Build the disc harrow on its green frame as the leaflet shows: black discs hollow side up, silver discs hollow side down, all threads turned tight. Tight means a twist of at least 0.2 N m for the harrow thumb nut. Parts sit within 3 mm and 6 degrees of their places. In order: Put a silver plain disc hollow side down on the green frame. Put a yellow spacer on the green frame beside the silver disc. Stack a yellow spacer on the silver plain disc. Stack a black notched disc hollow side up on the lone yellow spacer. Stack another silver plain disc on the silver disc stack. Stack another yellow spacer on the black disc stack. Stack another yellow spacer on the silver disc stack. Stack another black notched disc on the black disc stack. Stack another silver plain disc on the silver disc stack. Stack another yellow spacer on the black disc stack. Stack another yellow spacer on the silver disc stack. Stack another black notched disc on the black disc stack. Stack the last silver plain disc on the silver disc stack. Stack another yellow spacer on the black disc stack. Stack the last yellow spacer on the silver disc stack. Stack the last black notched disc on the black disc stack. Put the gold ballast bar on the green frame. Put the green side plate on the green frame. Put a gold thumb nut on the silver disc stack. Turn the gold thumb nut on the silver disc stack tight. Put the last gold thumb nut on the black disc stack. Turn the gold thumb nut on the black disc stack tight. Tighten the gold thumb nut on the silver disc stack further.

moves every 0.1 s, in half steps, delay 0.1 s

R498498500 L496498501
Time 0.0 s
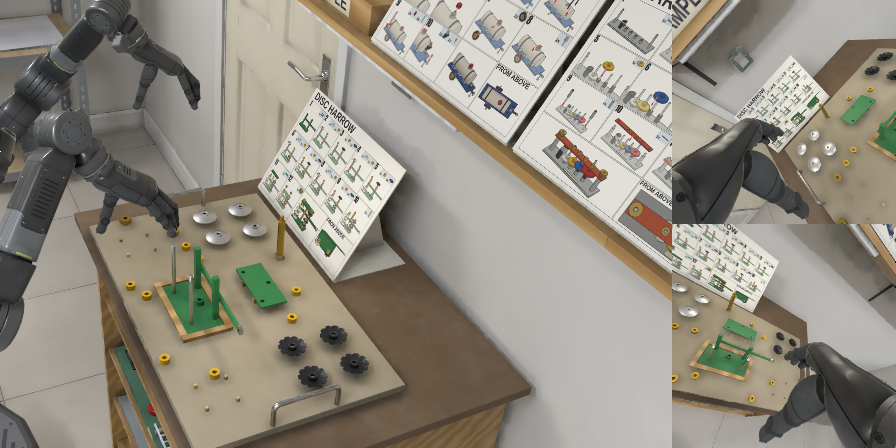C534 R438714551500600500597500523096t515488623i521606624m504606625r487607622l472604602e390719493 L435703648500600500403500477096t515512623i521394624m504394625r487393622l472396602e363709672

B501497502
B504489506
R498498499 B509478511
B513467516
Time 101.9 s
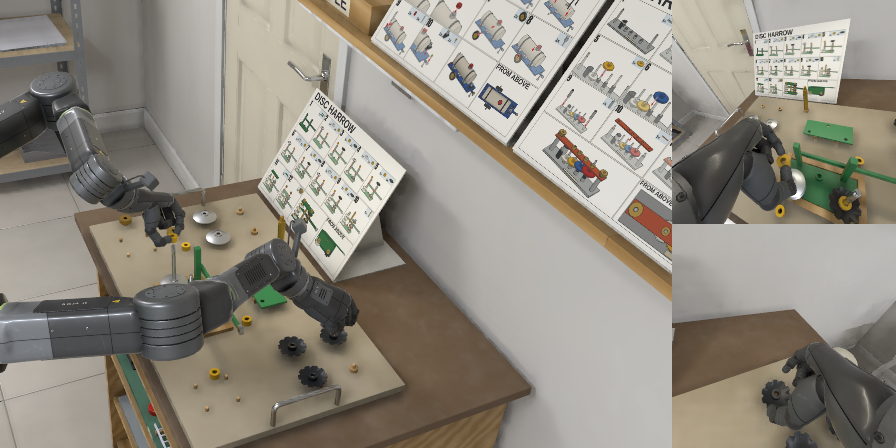C534 R529770565513591540596500470034t515513624i515581626m506543574r490540566l479539560e462707484 L447751592539591484462500407007t517470606i518439608m506456566r490458559l479460553e379705644

R498506500
hold
hold
R498498499
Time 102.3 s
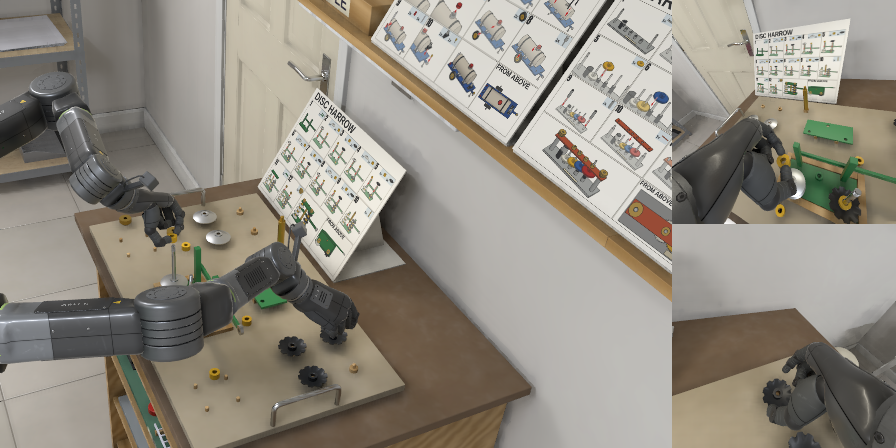C534 R529772565513590541596499470034t515513624i515581626m506543574r490540566l479539560e462709485 L447751592539591484462500407007t517470606i518439608m506456566r490458559l479460553e379705644

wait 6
R496498501 L496498501
hold
hold
R498496500
hold
hold
hold
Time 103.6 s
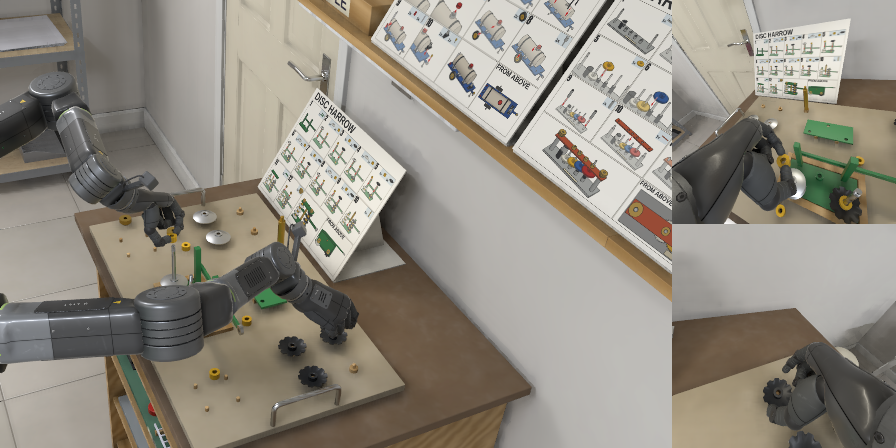C534 R529772565513590540595499470034t515513624i515581626m506543574r490540566l479539560e462709485 L447751592539591484462500407007t517470606i518439608m506456566r490458559l479460553e379705644

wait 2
R500506498 L500502502
R501514498 L501506504
R501522498 L500508502
R500524500 L500506500
R500520498 L498508500
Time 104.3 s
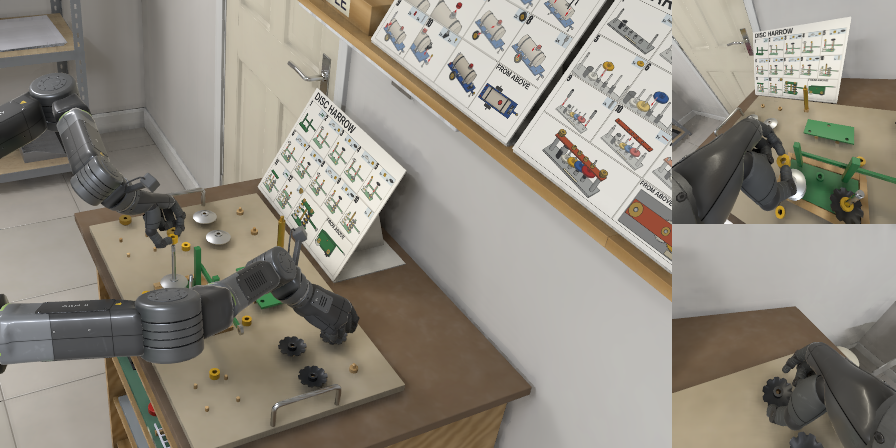C534 R529775565513591540595499470034t515513624i515581626m506543574r490540566l479539560e463710485 L447752593539591484462500407007t517470606i518439608m506456566r490458559l479460553e379706644

R498512499t500503500i500497500 L498508500
R498504499t500506500i500495500 L498510499
L498512499
Rt500504500i500495500 L498518500
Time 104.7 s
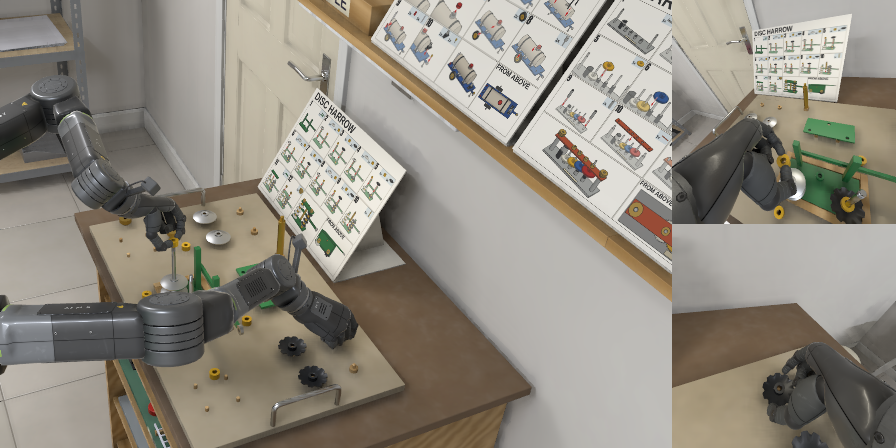C534 R529779565513590541595499470031t515515624i515578626m506543574r490540566l479539560e463712486 L447754593539591484462500407007t517470606i518439608m506456566r490458559l479460553e379707644

Rt500503500i500495500 L498524500
Rt500503500i500495500 L498532500
Rt499503500i499495500 L498540499
Rt499504500i499495500 L498546499
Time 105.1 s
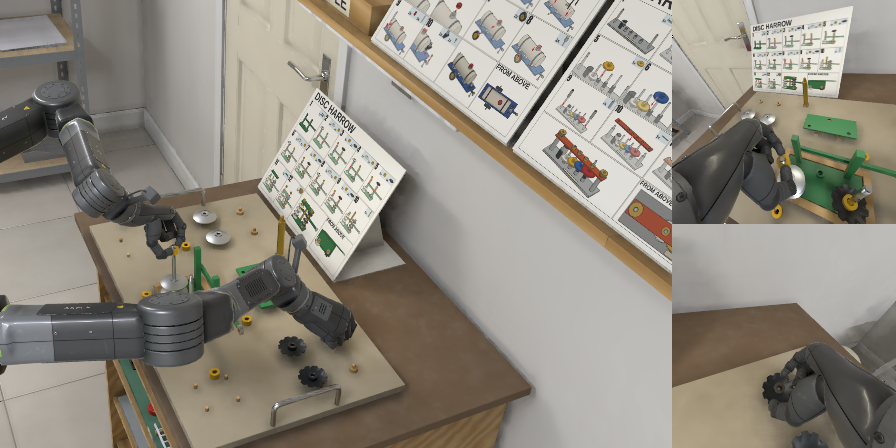C534 R529779565513590541595499470023t516520624i516573626m506543574r490540566l479539560e463712486 L447760593539591484462500407007t517470606i518439608m506456566r490458559l479460553e380710644

Ri500499500 L498548500e504524499
R498498500t500499500i500497499 L498546500e504520499
Rt501504499i501493498l500500499 L498538499
Rt501508499i501488498m500500497r500500497l500500498 L498526500
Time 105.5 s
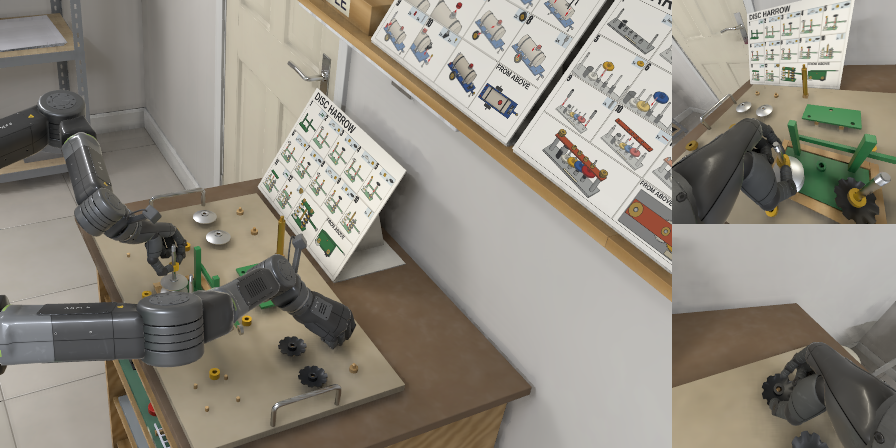C534 R530779565513590541595499470021t515522624i515571626m506543574r490540566l479539560e463712486 L447770593539591484462500407007t517470606i518440608m506456566r490458559l479460553e381716644

Rt501512498i502486497l501500497 L498518500t500499500i500503499
Rm500500497r500500497 Li500501500
Rm500500497r500500497l501501497 Lt500501500i500499500
Rm500500497r500500497 Lt500502500i500499500
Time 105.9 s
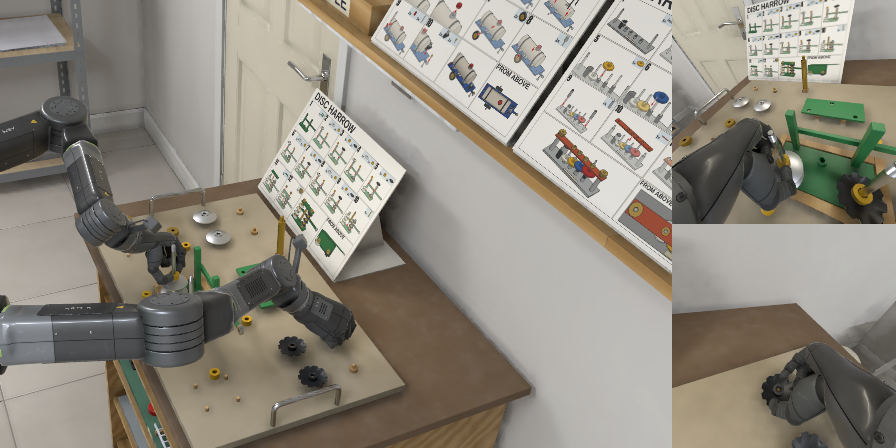C534 R530779565513590540595499470021t515521624i515571626m506543571r490540563l479539557e463712486 L447775593539591484462500407007t517470607i518439608m506456566r490458559l479460553e381719644

Rm500500497r500500497l500500498 Lt500503500i500498499
Rm500500497r500500497l500500498 Lt500503501i500498500
Lt499504500i499494500m500500501r500500501l500500501
Rm500500497r500501498l500501498 Lt500502499m500501504r500501504l500501502
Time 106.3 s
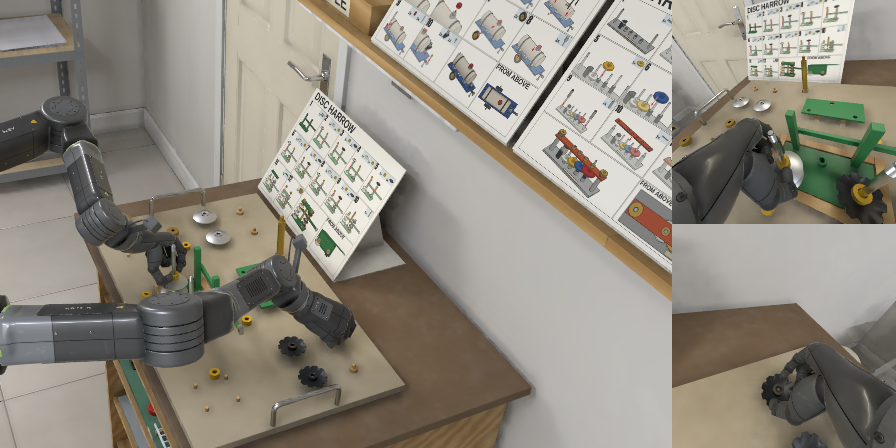C534 R530779565513590540595499470021t515521624i515571626m506544567r490540559l479539554e463712486 L447775593539591484462500407012t517473607i518437608m506456566r490458559l479460553e381719644

Lt500500499m500501505r500501505l501502503
Lm500500505r500501505l501502503
Rm500501498r499501499l500501499 Lm500500504r500500502
Lr500500502l500500502
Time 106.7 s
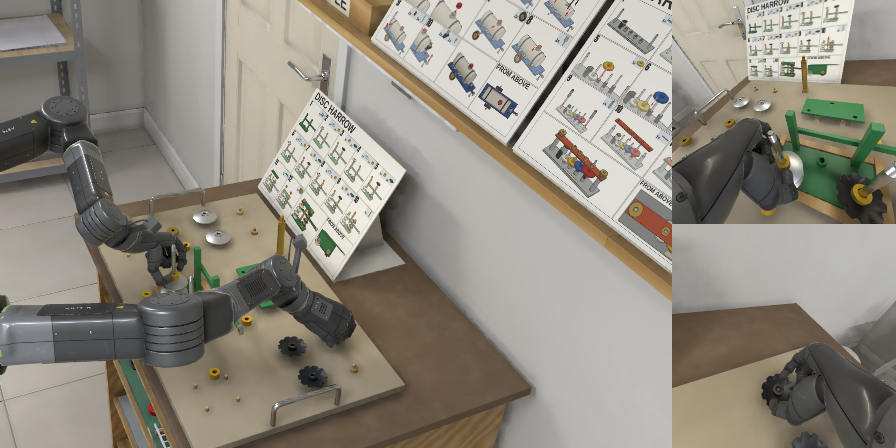C534 R530779565513590540595499470021t515521624i515571626m506544564r490541558l479540552e463712486 L447775593539591484462500407015t517474606i517432608m506457571r490460564l479462556e381719644

hold
Rr500501499l500501499
Lr500500501l500499501
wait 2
R496490501 L498488500
R496480501 L496480501
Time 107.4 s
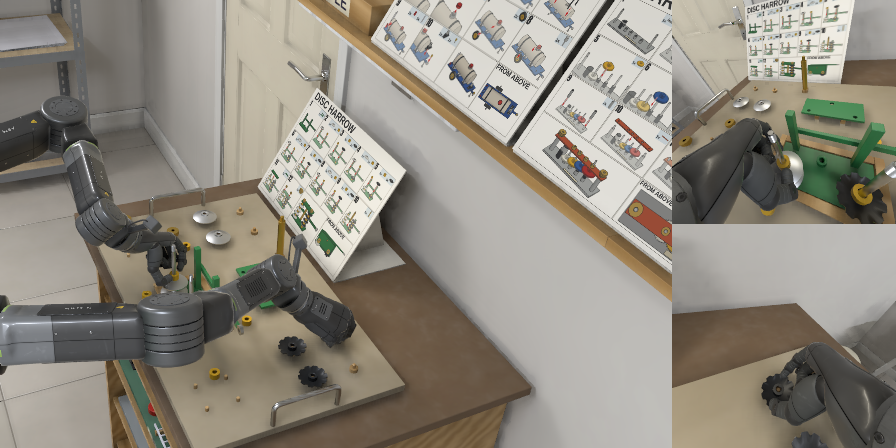C534 R530779565513590540595499470021t515521624i515571626m506545563r490542556l478542551e463712486 L447775593539591484462500407015t517474606i517432608m506457574r490460566l479461559e381719644

R496470501 L489474505
R494466499 L481470513
R477460499 L474464535e461476526
R457454502 L475460558500498500500t500503500i500498499e440474540
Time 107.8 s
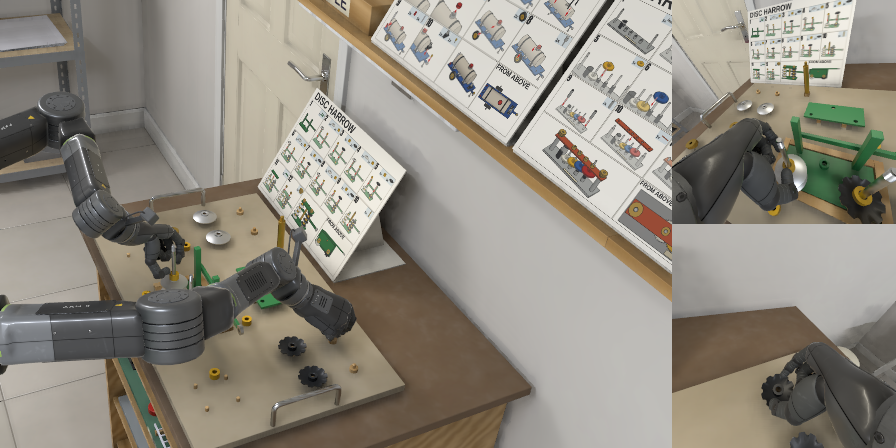C534 R529775565513590541596499470021t515521625i516570626m506545563r490542556l478542551e463710485 L446771594539591484462500407015t517474606i517432608m506457574r490460566l479461559e379716646

R437450503t500508499i500490498r500501500 L491468579t499508501i499492500e431482540
R420446503t500505499i500493499m500500501l501499501 L510480590500496500500t498510503i498488503e436492534
R414450503t500507499i500492499m500500502r500500501 L527496592500494500500t498510503e456500521
R413450505t500508498i501491498 L539502589500494500500
